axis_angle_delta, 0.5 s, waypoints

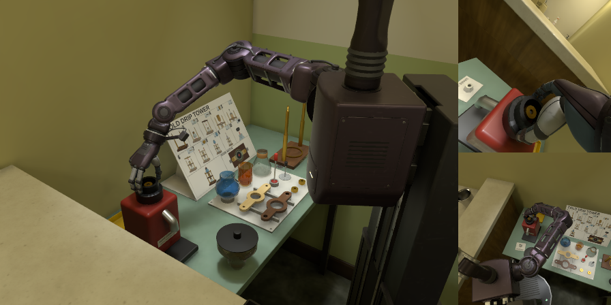R 529 -206 252, 0 -1 -100, 52 85 0, 64, tips 13 1 104, 20 78 106, 5 78 105, -8 34 53, -18 33 48. Base. Camera 241 658 860, 6 -86 -50, -100 -7 0

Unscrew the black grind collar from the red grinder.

position: 0.0 0.0 0.0; rotation: 0.02 0.01 -1.00 18.2; gripper: 6.4; thumb: 0.0 0.0 0.0; middle: 0.0 0.1 0.0; ring: 0.0 0.0 0.1; little: 0.1 0.0 0.1
base: 0.0 0.0 0.0
